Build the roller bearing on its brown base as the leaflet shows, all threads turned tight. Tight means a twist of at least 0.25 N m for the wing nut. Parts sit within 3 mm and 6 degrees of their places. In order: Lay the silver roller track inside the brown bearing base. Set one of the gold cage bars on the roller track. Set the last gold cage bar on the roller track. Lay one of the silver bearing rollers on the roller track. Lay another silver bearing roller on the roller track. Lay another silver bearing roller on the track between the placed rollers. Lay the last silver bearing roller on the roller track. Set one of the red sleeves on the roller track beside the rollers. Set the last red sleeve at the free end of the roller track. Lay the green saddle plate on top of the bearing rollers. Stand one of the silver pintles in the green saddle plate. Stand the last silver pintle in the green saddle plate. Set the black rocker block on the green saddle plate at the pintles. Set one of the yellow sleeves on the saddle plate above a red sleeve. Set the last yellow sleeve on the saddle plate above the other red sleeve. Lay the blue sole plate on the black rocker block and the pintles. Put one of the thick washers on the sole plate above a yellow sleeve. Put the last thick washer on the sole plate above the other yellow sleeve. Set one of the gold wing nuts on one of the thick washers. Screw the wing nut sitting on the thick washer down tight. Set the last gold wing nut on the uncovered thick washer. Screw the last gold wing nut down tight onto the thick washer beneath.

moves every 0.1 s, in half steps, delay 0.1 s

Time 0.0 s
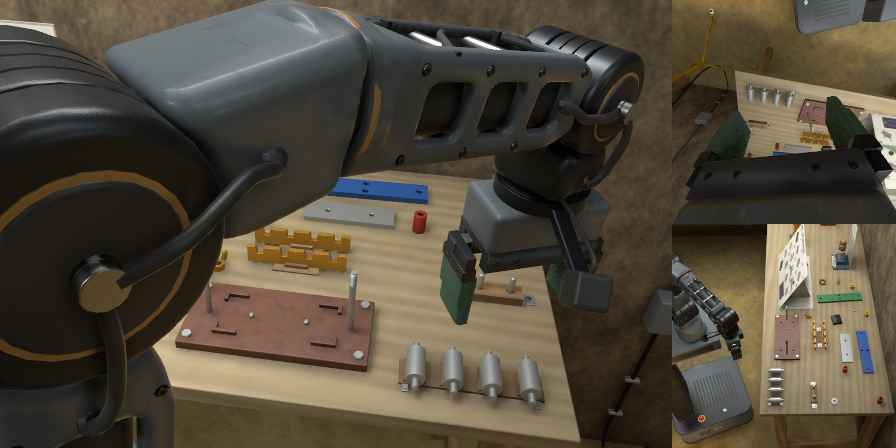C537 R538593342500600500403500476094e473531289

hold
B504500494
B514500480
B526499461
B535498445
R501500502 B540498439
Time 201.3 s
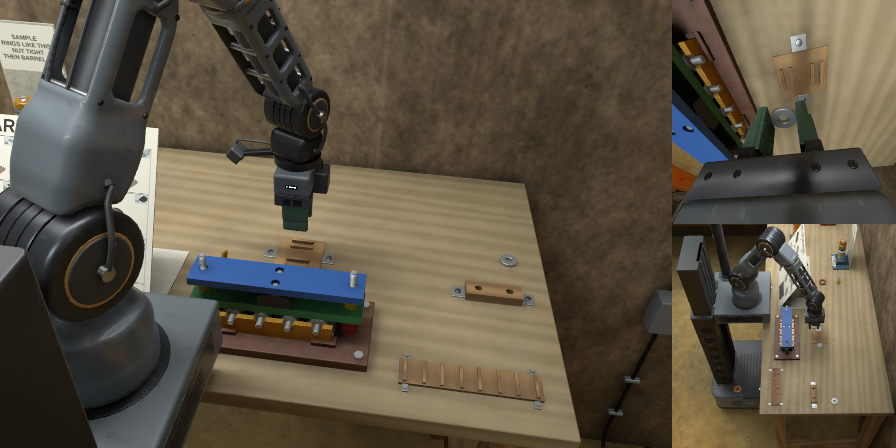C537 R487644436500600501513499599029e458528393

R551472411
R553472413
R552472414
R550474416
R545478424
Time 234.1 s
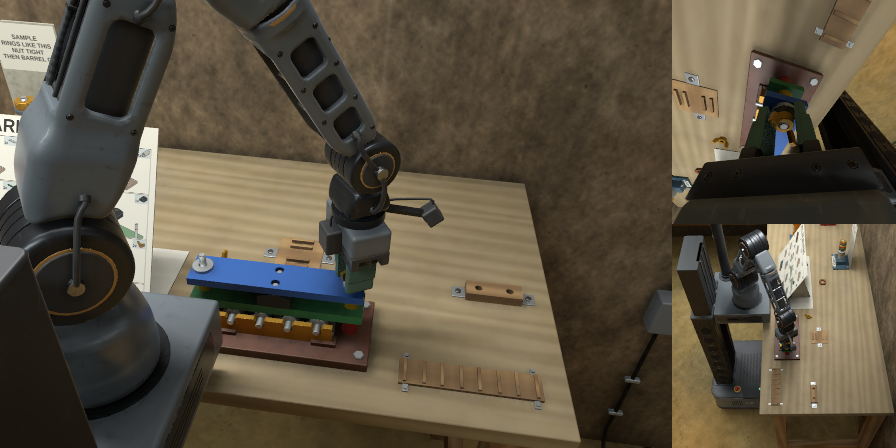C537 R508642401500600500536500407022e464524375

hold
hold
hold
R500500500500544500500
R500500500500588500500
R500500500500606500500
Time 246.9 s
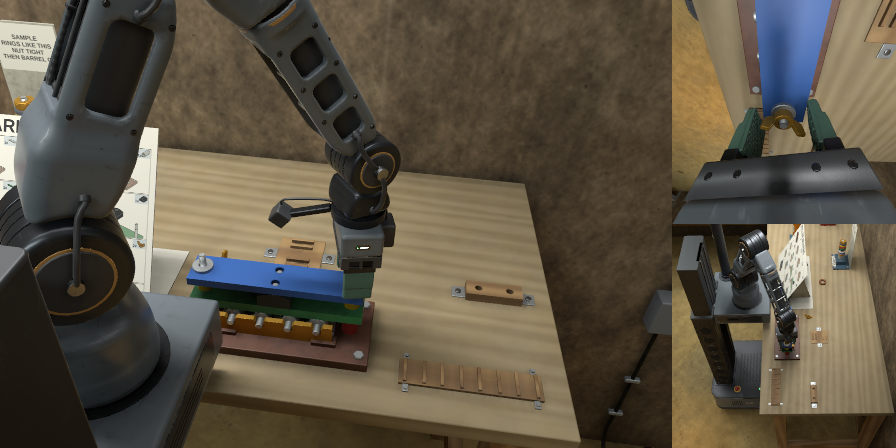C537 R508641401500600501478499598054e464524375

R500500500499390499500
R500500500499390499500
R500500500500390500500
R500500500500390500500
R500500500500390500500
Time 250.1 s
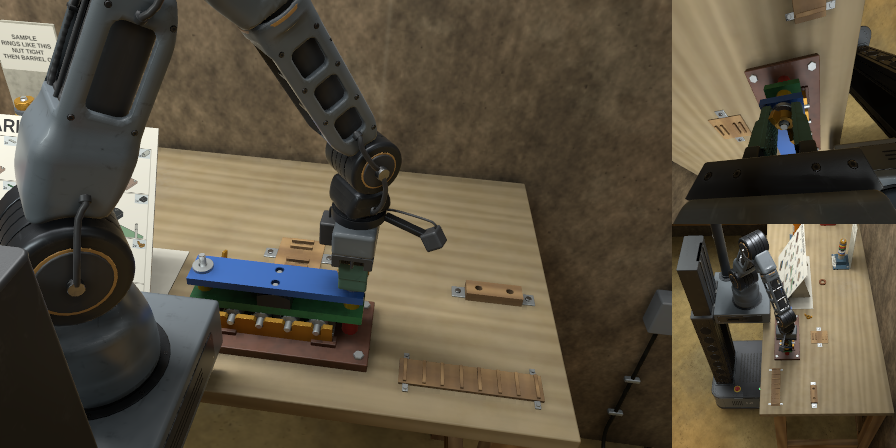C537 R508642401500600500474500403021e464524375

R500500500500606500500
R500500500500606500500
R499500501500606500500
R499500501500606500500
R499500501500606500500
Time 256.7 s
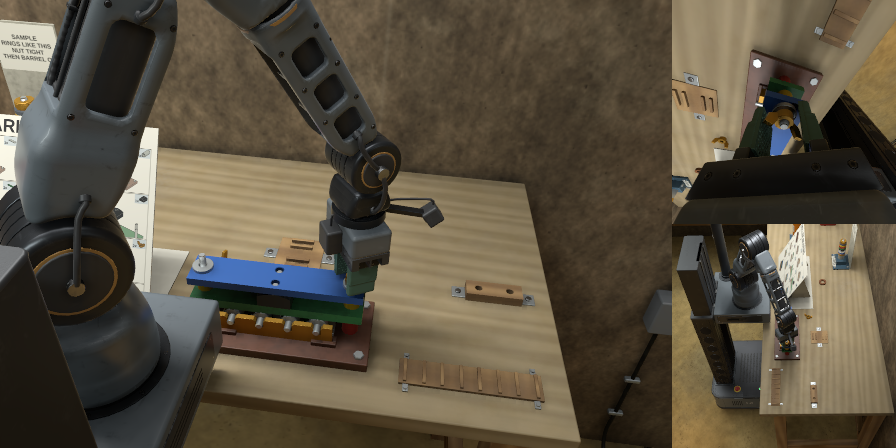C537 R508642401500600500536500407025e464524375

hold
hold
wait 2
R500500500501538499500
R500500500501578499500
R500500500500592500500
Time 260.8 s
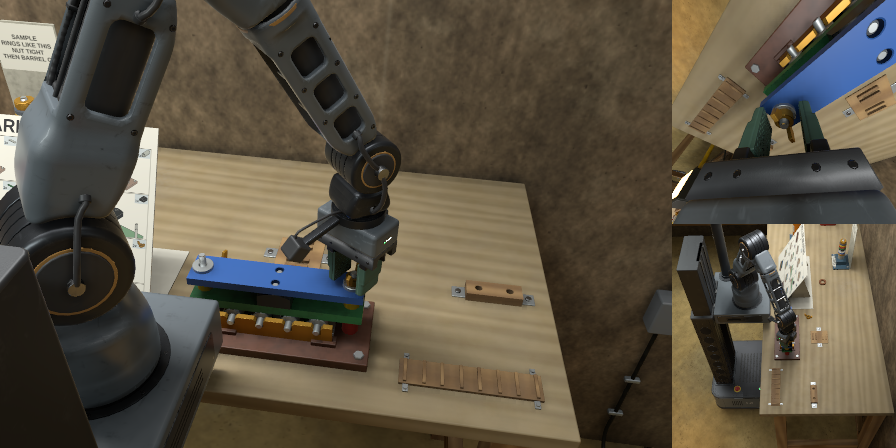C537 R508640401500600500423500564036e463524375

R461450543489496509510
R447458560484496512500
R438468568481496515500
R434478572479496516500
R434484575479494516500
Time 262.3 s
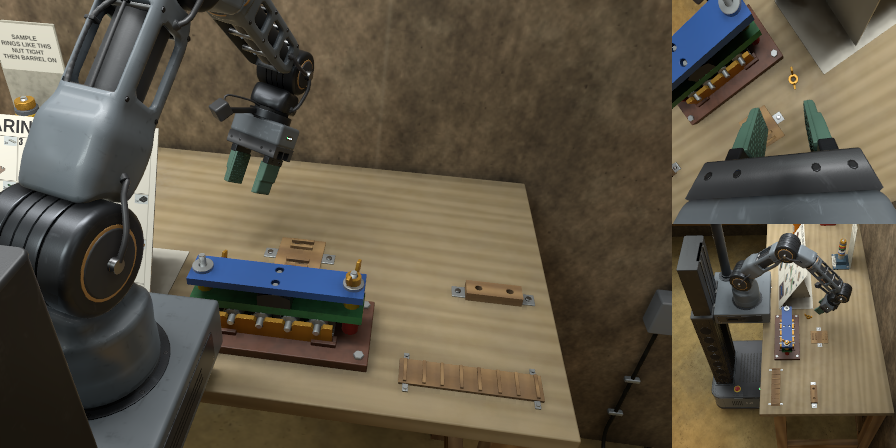C537 R463637450469582452416500554046e456542413

R465570538489498506500
R472558531492498506500
R480542522495500506500
R488528513497500503500
R493514507
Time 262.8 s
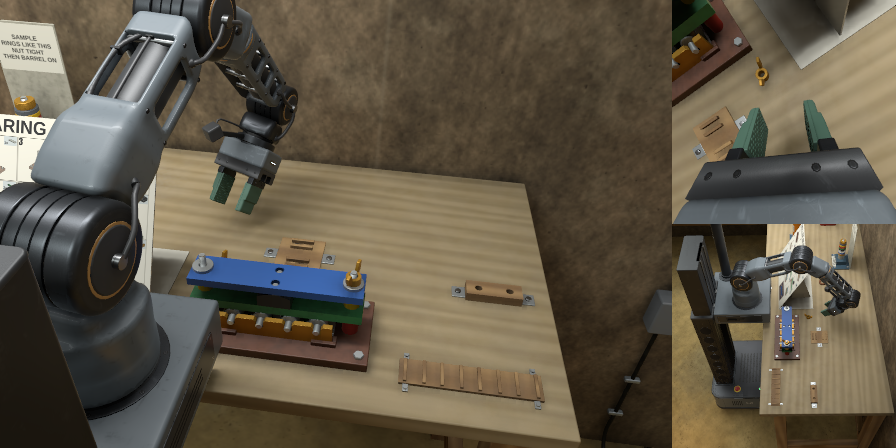C537 R455654459465575443415500552046e455561426

R497504503500500500500
hold
hold
B499500500
B491500500
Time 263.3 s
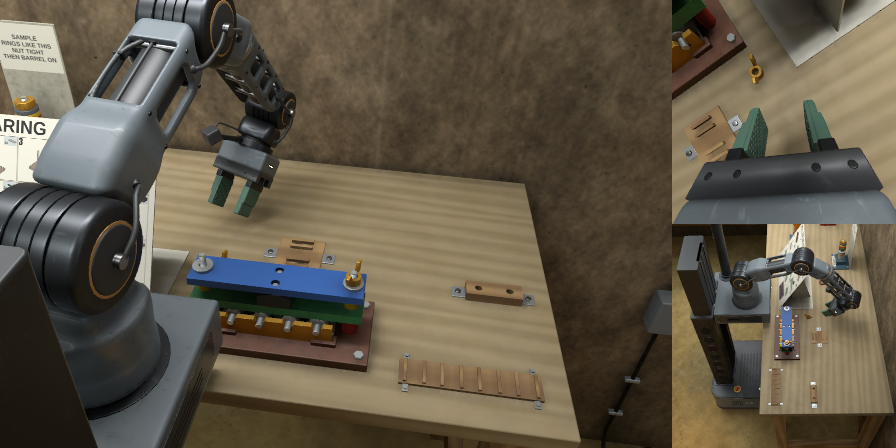C537 R454656460465574443415500552046e455563427

B476500500
B461500500
B453500500
B454500501
B462500501
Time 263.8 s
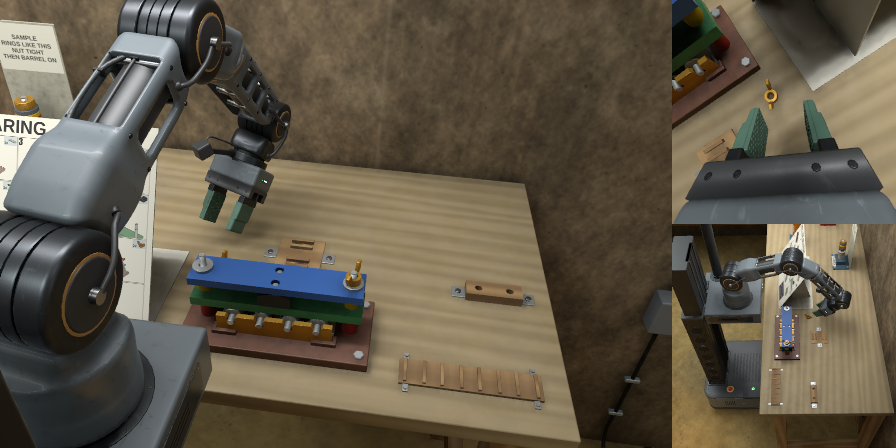C537 R451656443465574443415500552046e452563408

B477500500
hold
hold
hold
hold
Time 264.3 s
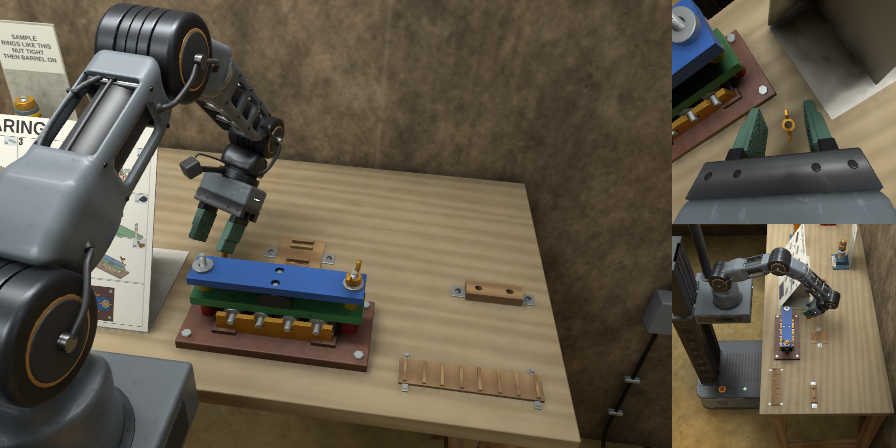C537 R450656435465574443415500552046e451563402

hold
hold
hold
hold
R503514503500502500500
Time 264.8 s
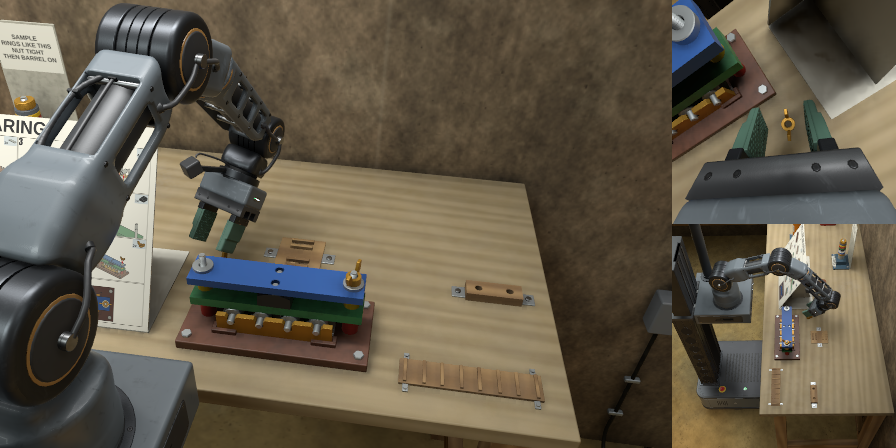C537 R450656435465574443415500552046e451563402

R504530504500504500500
R504540504500504500500
R503540503
R500532500500502500500
R500522500
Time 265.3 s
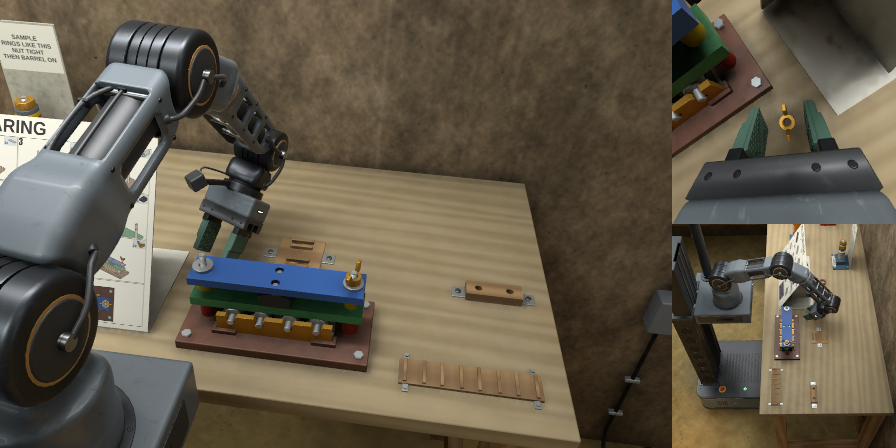C537 R451663436464574444416500554046e453569404

R500512500
hold
hold
R500500500500500500466
hold
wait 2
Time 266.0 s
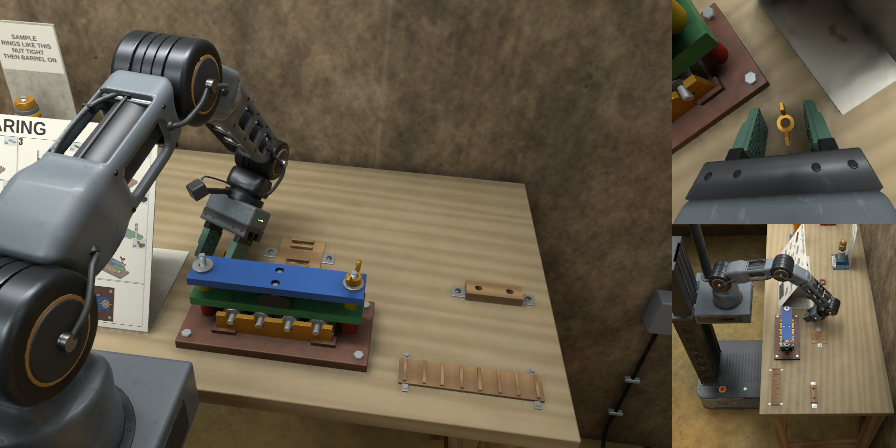C537 R451666436463574444416500555046e453571405

hold
hold
hold
hold
hold
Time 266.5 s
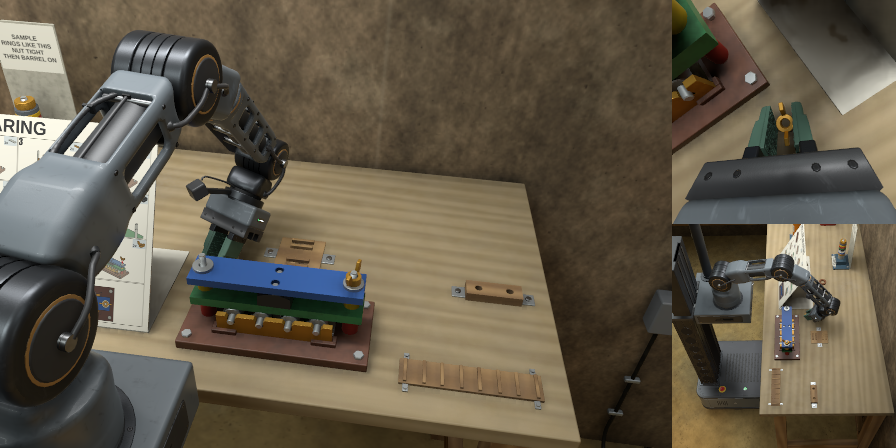C537 R451666436463574444416500555021e453571405

hold
R500478500
R500454497
R501430487500498500500
R502414477500496500500
R502404474500494500500
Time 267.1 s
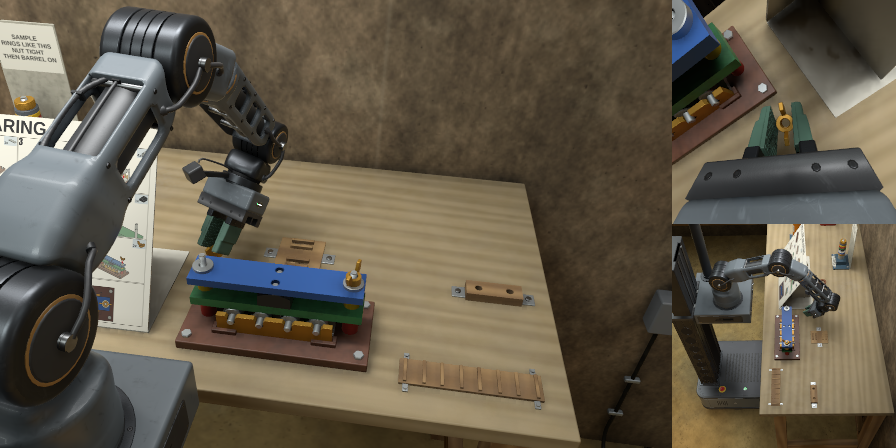C537 R451653433464575444416500554021e452559400

R502402472499494501500
R503404462499492501500
R505414450500492500500
R504442430500488500500
R505472415497484500500
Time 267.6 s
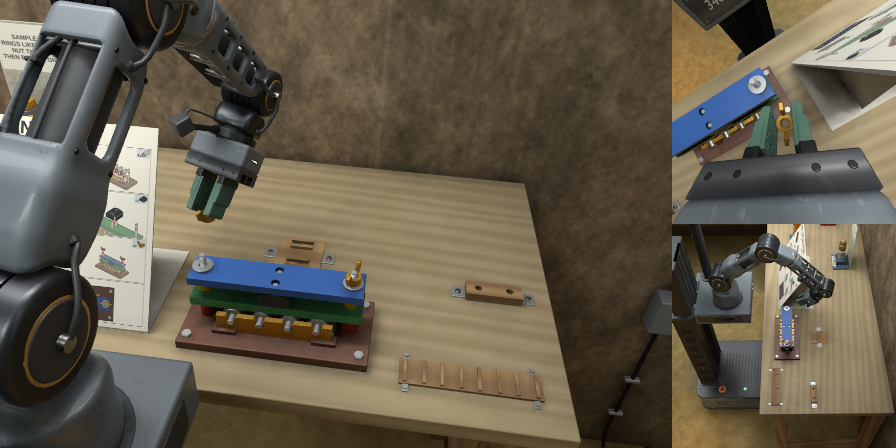C537 R452630421469575442412500547021e448540387

R505494415497484500500
R504506430500488500500
R503516459500492500500
R502522483
R501516496
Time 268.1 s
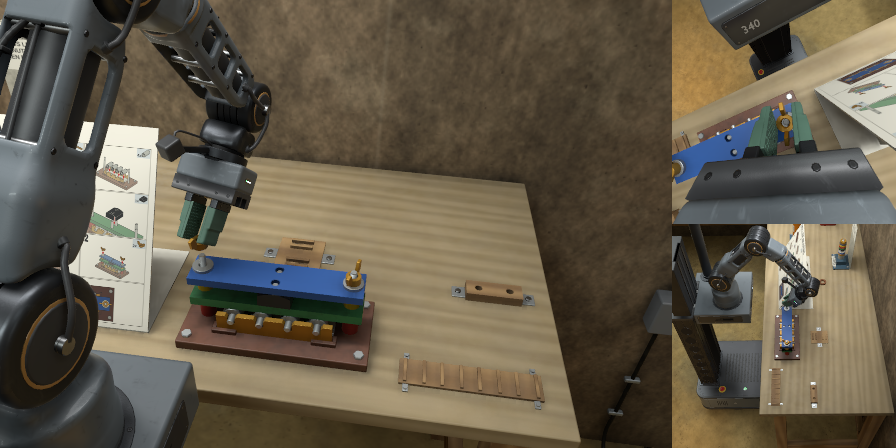C537 R453631406474575439408500538021e447534380

R500506500
hold
hold
R501500501
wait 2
R501500501
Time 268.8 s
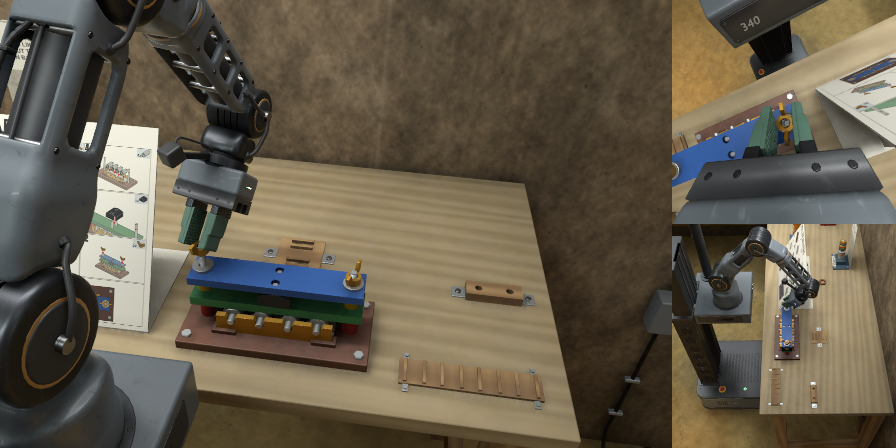C537 R453633406474575438408500538021e448535381

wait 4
R500504500
R499508501
R499508501
R500508500
R500510500
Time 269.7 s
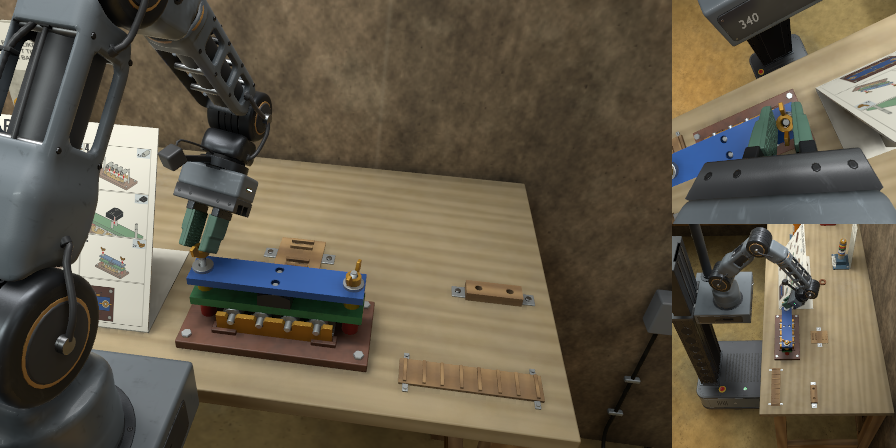C537 R453634406474574438408500538021e448535382

R500510500
R500510500
R500510500
R500510500
R500506500
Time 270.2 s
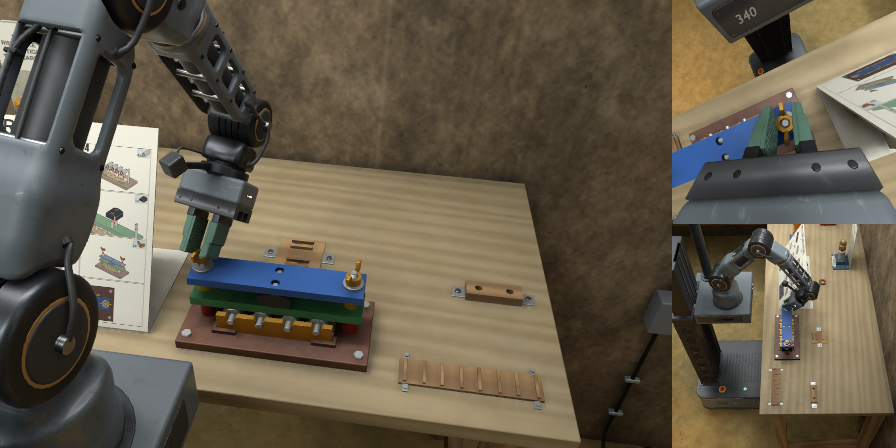C537 R453637406474574438408500538021e448537383

hold
hold
R500502500500500500519
hold
hold
hold
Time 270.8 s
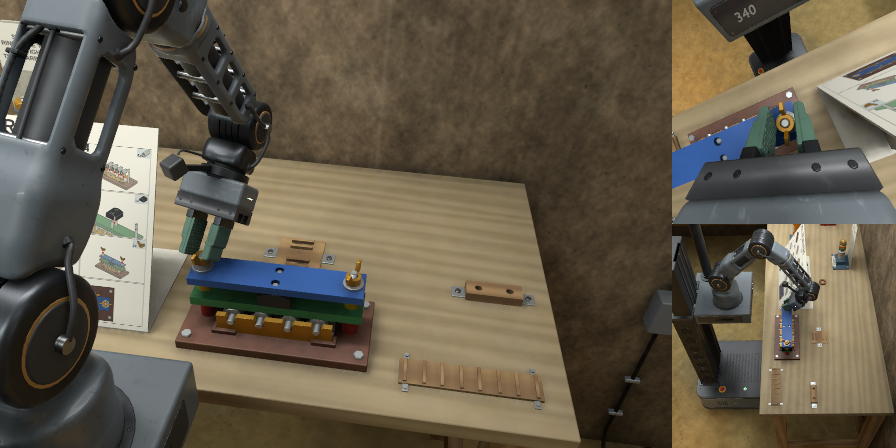C537 R453638406474574438408500538029e449537384

hold
hold
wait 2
R500502500507500498500
R501504501514500494500
R501504501524500489500
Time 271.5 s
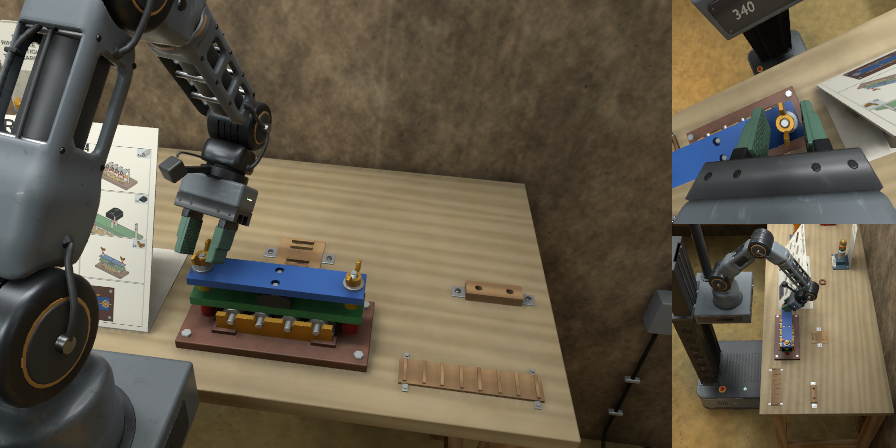C537 R453638406475577441408500538040e448537383

R500506503531500487500
R500506503532500486500
R501504501532500486500
R503504503533500487500
R500504503533500487500
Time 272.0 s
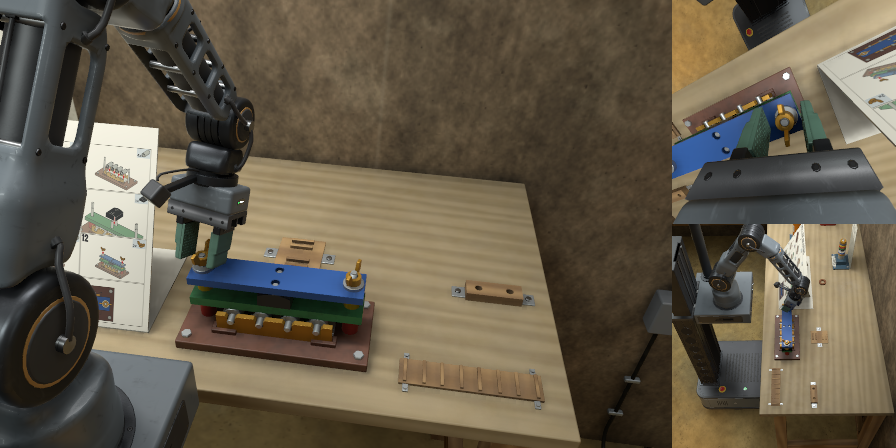C537 R454639407485592465408500538040e445529374

R502504504532500486500
R502504504532500486500
R500504503528500488500
R501502501524500489500
R501500501517500494500
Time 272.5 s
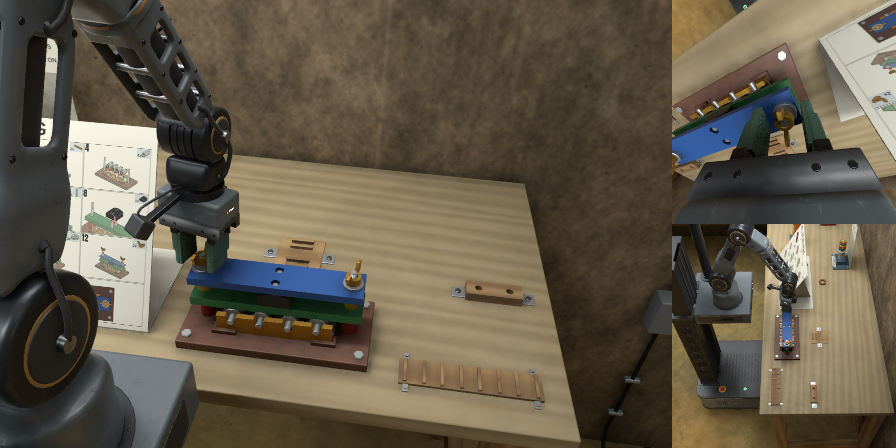C537 R454641407497600493408500538040e441523364

R501500501511502497500
hold
R500502500501500499500
hold
R500500500500500500472
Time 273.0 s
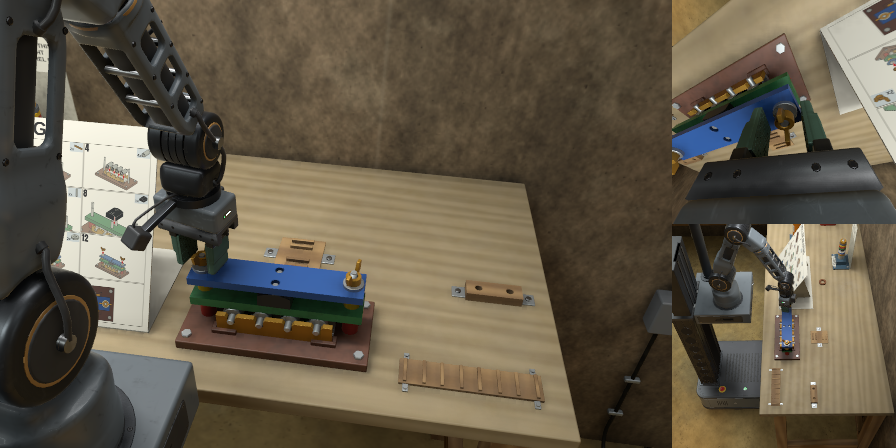C537 R454641408500600500408500539040e440522361

hold
hold
hold
hold
hold
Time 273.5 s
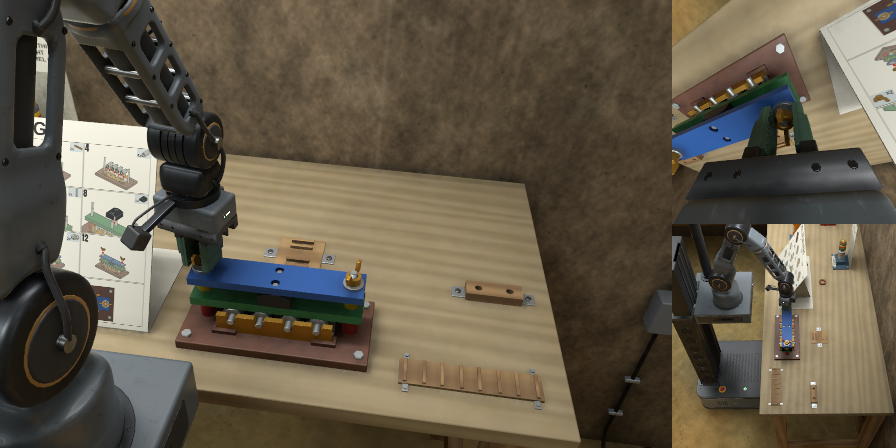C537 R454641408500600500408500539021e440522361

hold
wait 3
R500500500500540500500
R500500500500582500500
R500500500500598500500
R500500500500598500500
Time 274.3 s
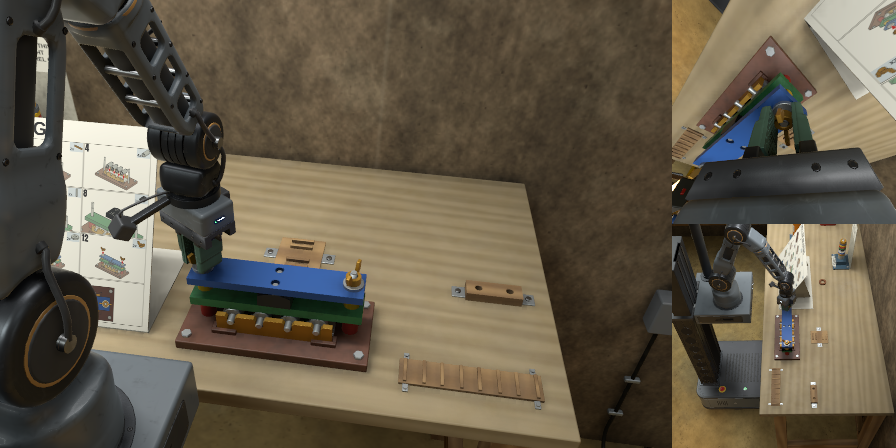C537 R454641408500600500429500571021e440522361

R501500499500598500500
R501500499500598500500
R501500499500598500500
R501500499500592500533
R501500499500556500500
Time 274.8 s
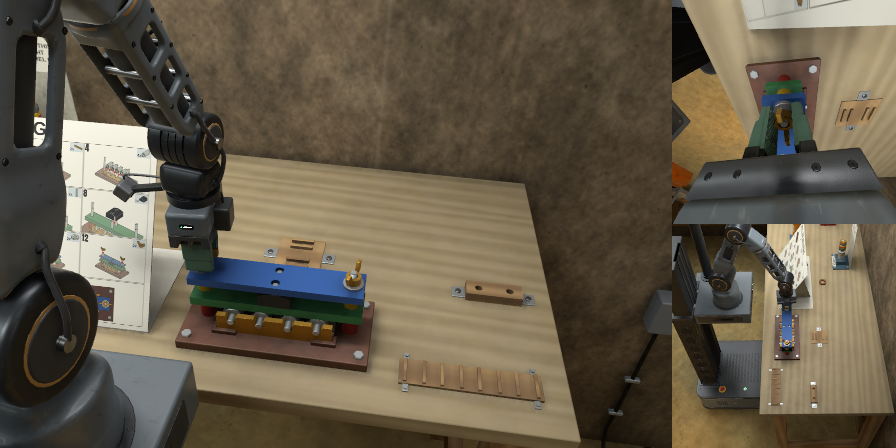C537 R454641408500600500513500599021e440522361

R501500499500512500500
R500500500500482500500
R499500501500462500500
R500500500500436500500
R500500500500412500500
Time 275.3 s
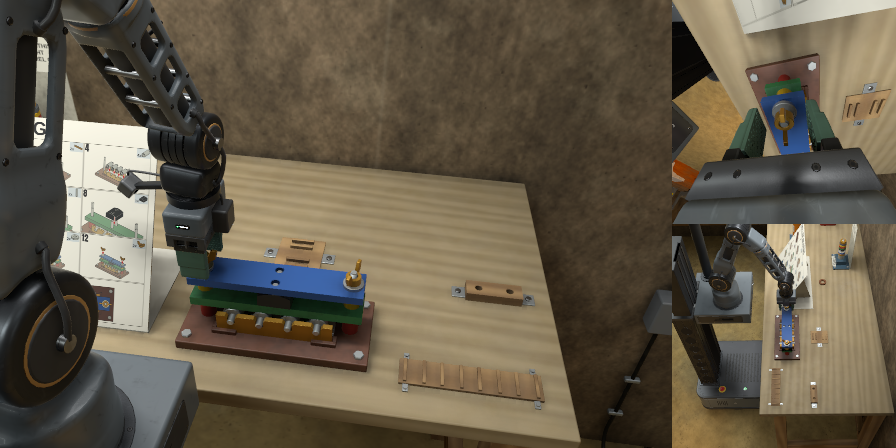C537 R454641408500600500508500600054e440522361

R500502500500404500500
R500502500500402500500
R500502500500400500500
R500500500500402500500
R500500500500402500500
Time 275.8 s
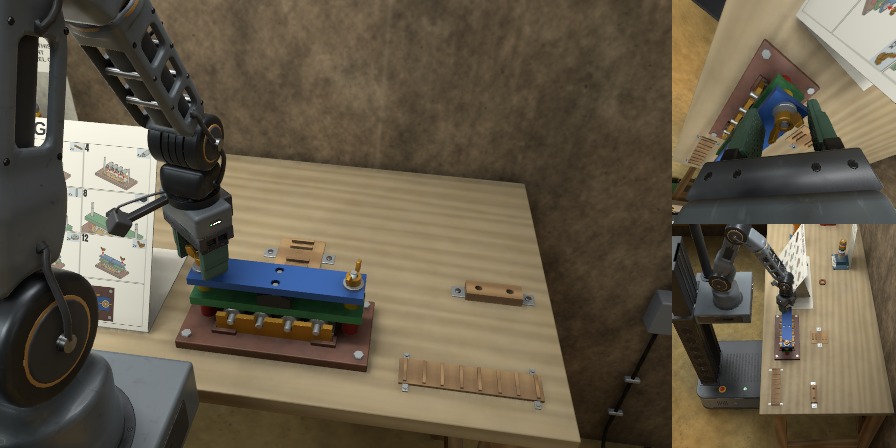C537 R454641408500600500427500568054e440522361

R500500500500402500500
R500502500500402500500
R500502500500400500500
R500502500500400500500
R500502500500402500500
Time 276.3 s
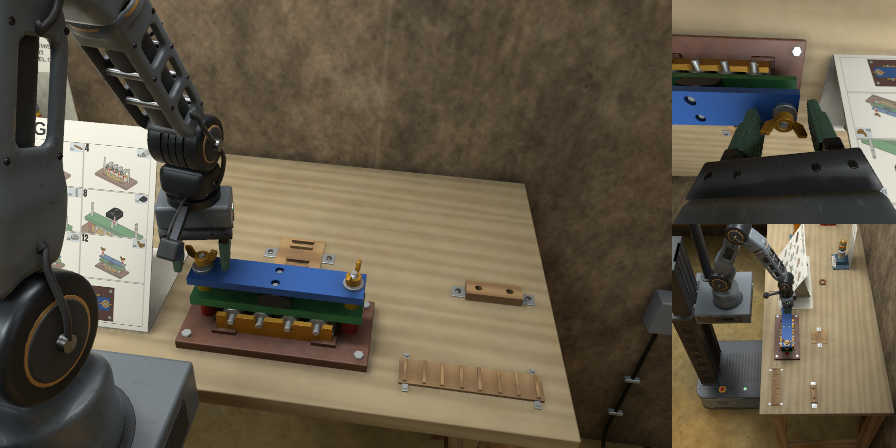C537 R454642408500600500404500473054e440522361

R500500500500402500500
R500500500500402500500
R500500500500402500500
R500500500500408500500
R500500500500442500500
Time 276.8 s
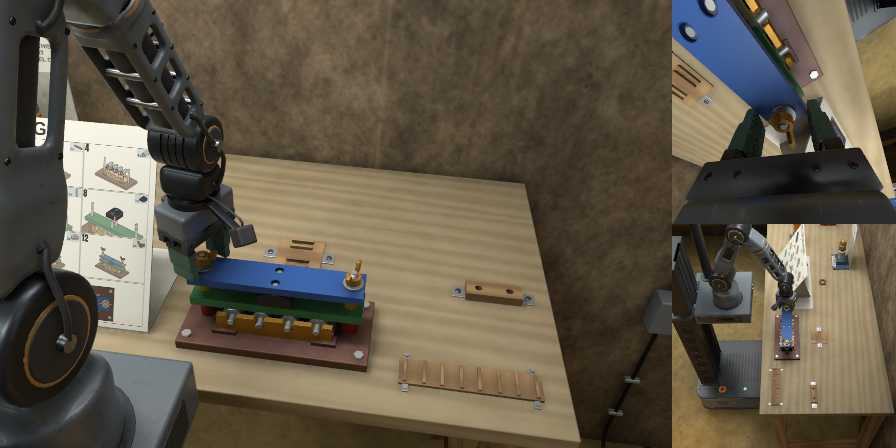C537 R454642408500600500454500411054e440522362

R500500500500480500500
hold
R500500500500500500460
R500500500500500500460
R500500500500500500460
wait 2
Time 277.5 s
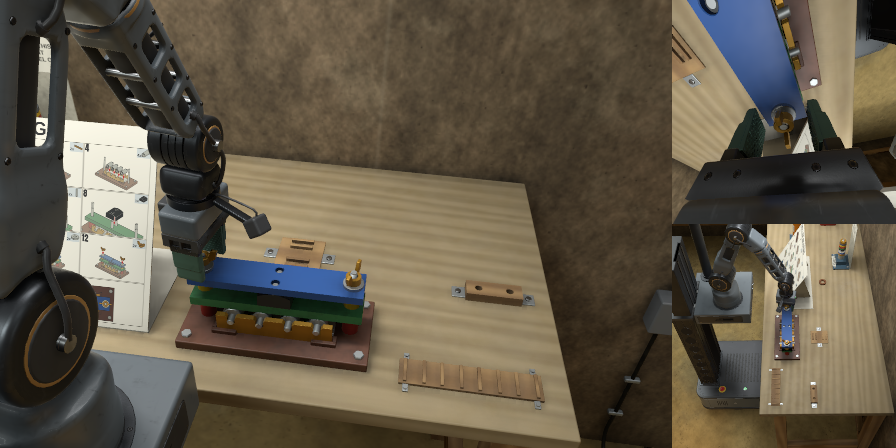C537 R454642408500600500470500404051e440522362

R501500499500500500465
hold
hold
hold
hold
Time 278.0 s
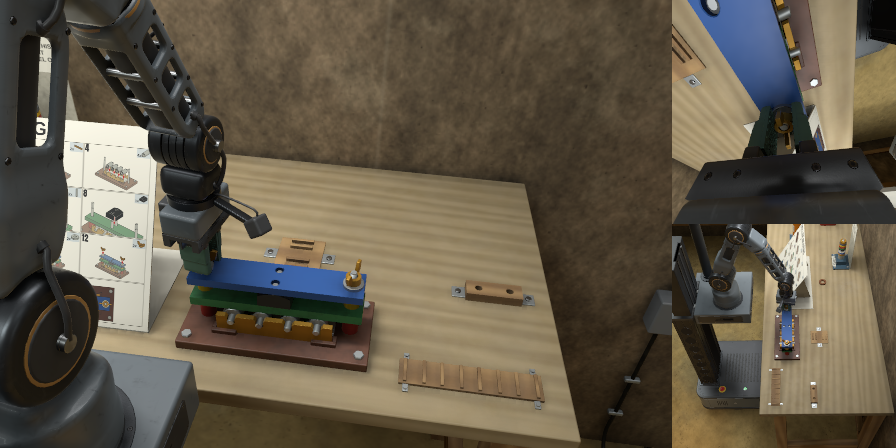C537 R454642408500600500470500404021e440522362

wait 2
R500500500500544500500
R500500500500586500500
R500500500500602500500
R500500500500604500500
R500500500500606500500
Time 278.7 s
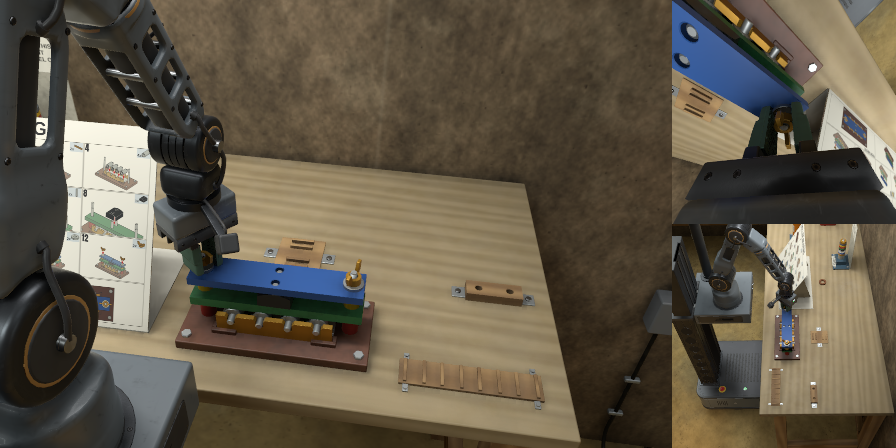C537 R454642408500600500416500446021e440522362

R500500500500606500500
R500500500500606500500
R500500500500606500500
R500500500500604500500
R500500500500604500500
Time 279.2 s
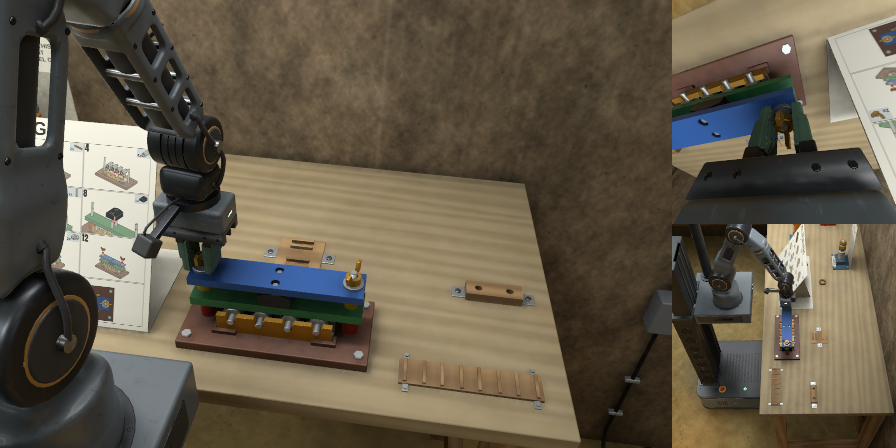C537 R454642408500600500405500532021e440522362

R500500500500606500500
R500500500500606500500
R500500500500604500500
R501500499500604500500
R501500499500606500500
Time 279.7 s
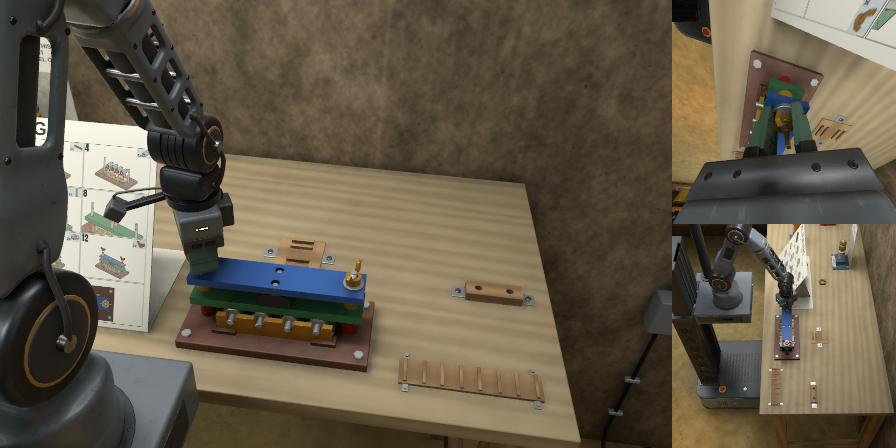C537 R454642408500600500483500598021e440522362

R501500499500598500533
R501500499500558500500
R501500499500514500500
R501500499500482500500
R501500499500462500500
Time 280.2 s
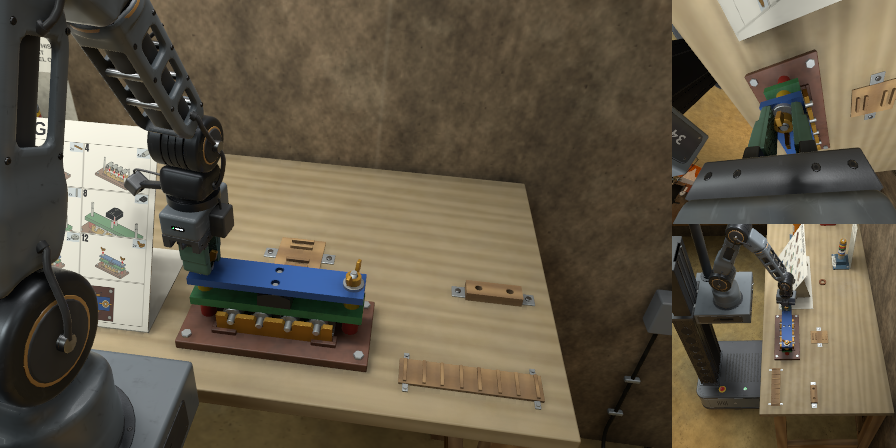C537 R454642408500600500522500597029e440522362

R500500500500436500500
R500500500500414500500
R500498500500402500500
R500498500500402500500
R500500500500402500500
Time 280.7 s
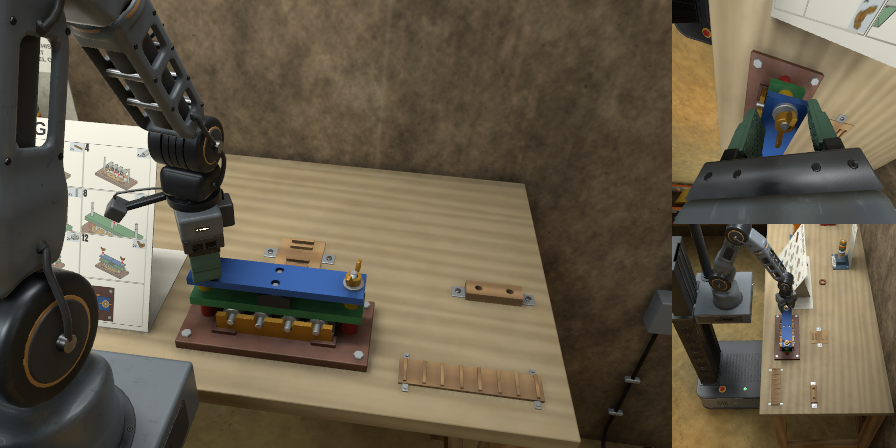C537 R454642407500600500456500590054e440522362

R500500500500400500500
R500500500500400500500
R500500500500402500500
R500500500500402500500
R501500501500402500500
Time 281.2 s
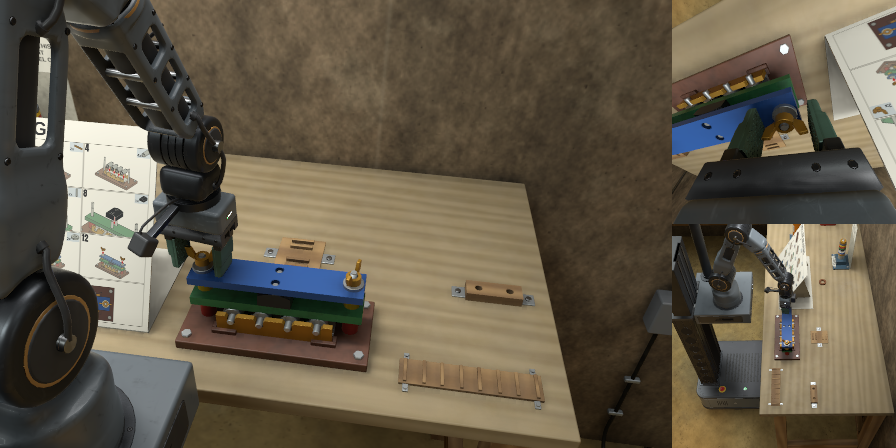C537 R454642407500600500402500519054e440522362

R501498501500402500500
R500498500500402500500
R500500500500402500500
R500500500500400500500
R500500500500400500500
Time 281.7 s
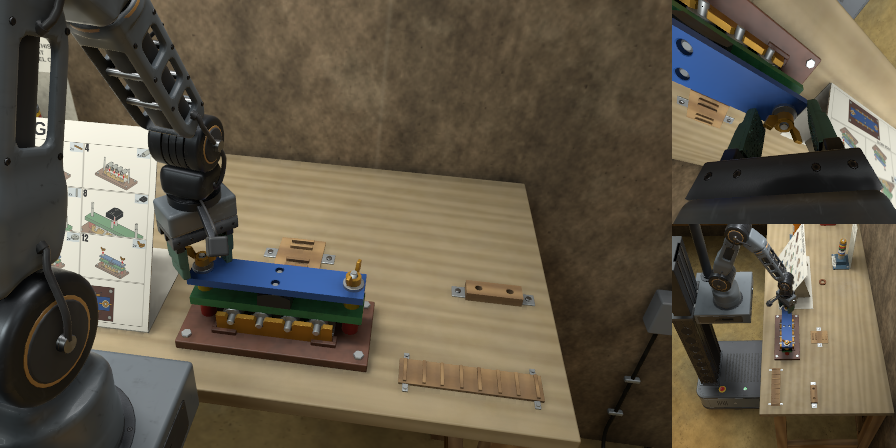C537 R454642408500600500432500426054e440522362

R500500500500408500500
R500500500500444500500
R500500500500480500500
hold
R500500500500500500460
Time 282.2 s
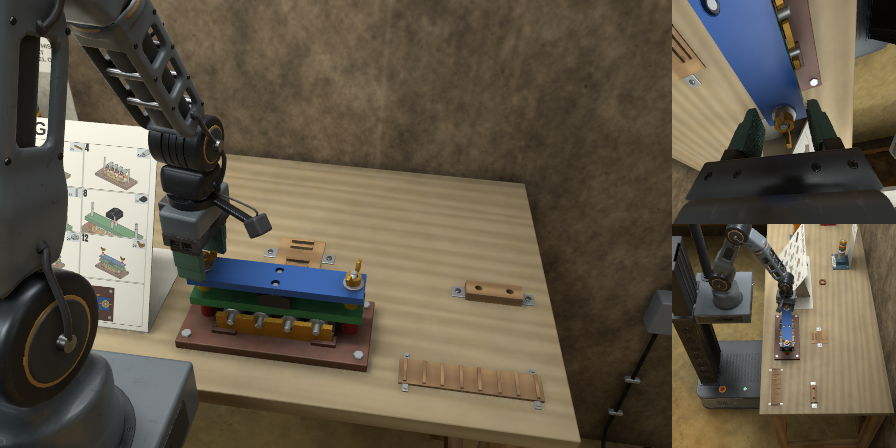C537 R454642408500600500471500404054e440522362

R500500500500500500460
R500500500500500500460
hold
R500500500500502500468
hold
R500500500500500500500
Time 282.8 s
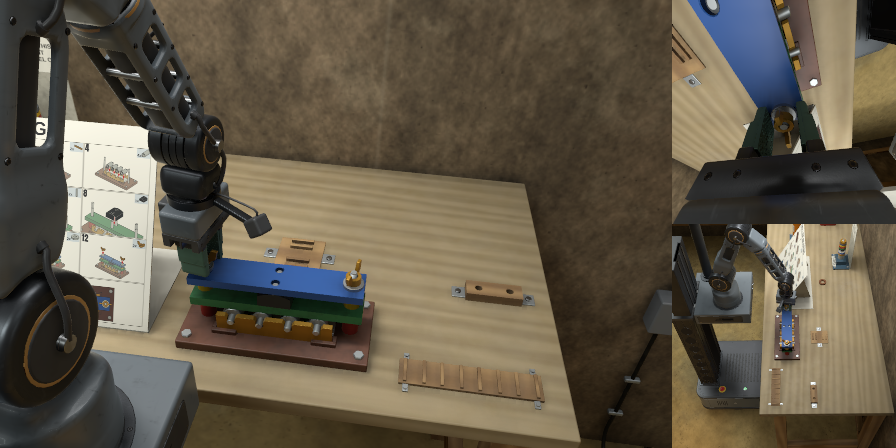C537 R454642408500600500470500405026e440522362

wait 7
R499500499
hold
hold
R499500499500544500500
R499500499500586500500
R499500499500604500500
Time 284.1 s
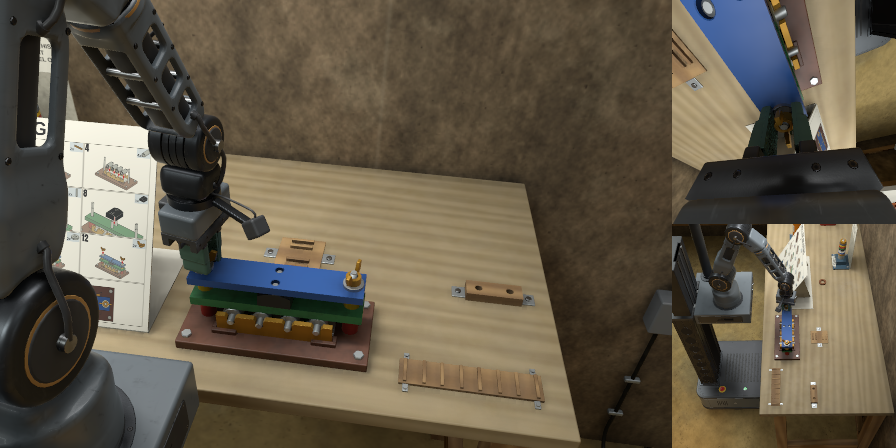C537 R454642408500600500459500409021e440522362

R499500499500606500500
R499500499500606500500
R499500499500606500500
R499500499500606500500
R499500499500606500500
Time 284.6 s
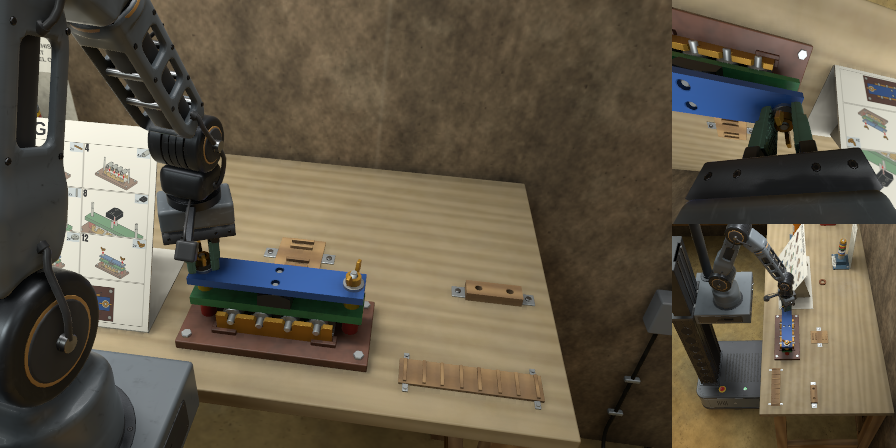C537 R454642408500600500400500492021e440522362

R499500499500606500500
R499500499500608500500
R499500499500606500500
R499500499500606500500
R499500499500606500500
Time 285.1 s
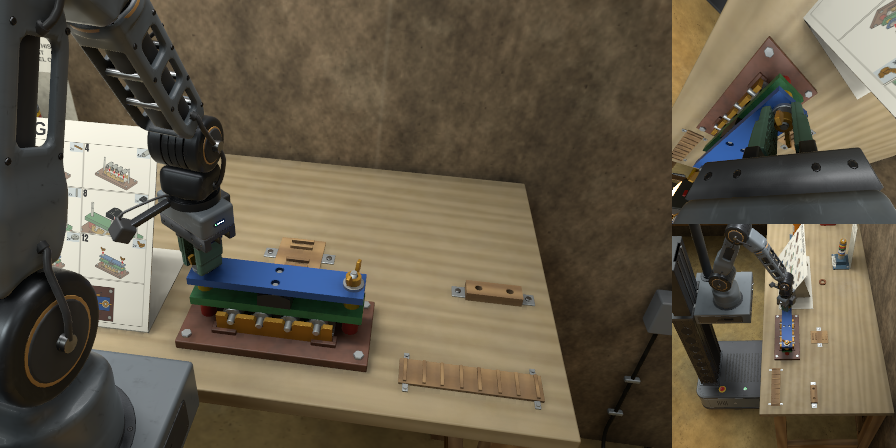C537 R454642408500600501431500572021e440522361

R499500499500606500500
R499500499499606501500
R500500497499598501533
R500500497500560500500
R500500497499516499500
